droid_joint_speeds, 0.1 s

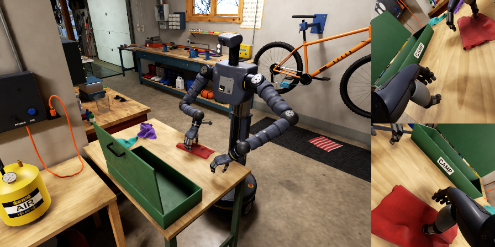R joints 30 21 -65 109 6 -81 56, 451 -1 51, 0 0 -100, 97 22 0, 74, tips 15 2 125, 21 92 126, 4 91 125, -13 92 122, -28 92 108. L joints 48 63 -75 88 109 -31 -53, 521 291 49, 7 -10 -99, -59 80 -12, 39, tips 15 -20 124, 21 -74 125, 4 -74 125, -13 -74 121, -28 -76 110. Torso joints 765. Base. Camera 1371 953 926, -59 -66 -46, -74 68 -2

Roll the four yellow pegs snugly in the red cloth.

[-0.08, 0.00, -0.06, -0.18, -0.10, 0.22, 0.04, 0.23, 0.000, 0.000, 0.000, 0.000, 0.000, 0.000, 0.000, 0.000, 0.000, 0.000, 0.000, 0.000, 0.000, 0.000, 0.000, -0.04, -0.29, 0.21, -0.65, 0.44, -0.45, -0.78, 0.64, 0.010, -0.057, 0.000, 0.000, 0.022, 0.000, 0.000, 0.024, 0.000, 0.000, 0.000, 0.000, 0.000, 0.000, 0.000, 0.005, 0.000, 0.000, 0.00]
